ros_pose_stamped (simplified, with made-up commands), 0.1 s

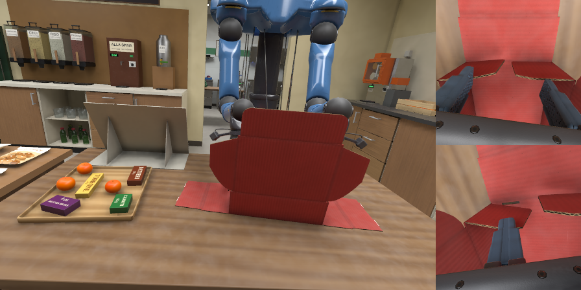R 599 -135 92, 31 -2 -95, -95 5 -31, 0. L 579 141 109, 0 0 -100, 98 -21 0, 94. Base. Camera 1261 -148 424, -95 -7 -32, -10 99 6
right_pose: {position: {x: 0.5992, y: -0.1352, z: 0.0917}, orientation: {x: -0.680, y: 0.716, z: -0.114, w: 0.109}}
right_gripper: {position: 0.0000}
left_pose: {position: {x: 0.5793, y: 0.1407, z: 0.1087}, orientation: {x: 0.778, y: 0.628, z: -0.001, w: 0.000}}
left_gripper: {position: 0.0939}
base: {forward: 0.0000, left: 0.0000, turn_left: 0.000}

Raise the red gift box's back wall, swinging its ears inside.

right_pose: {position: {x: 0.6002, y: -0.1356, z: 0.0890}, orientation: {x: -0.680, y: 0.716, z: -0.114, w: 0.108}}
right_gripper: {position: 0.0001}
left_pose: {position: {x: 0.5788, y: 0.1389, z: 0.0963}, orientation: {x: 0.774, y: 0.633, z: 0.000, w: 0.001}}
base: {forward: 0.0003, left: -0.0001, turn_left: 0.000}
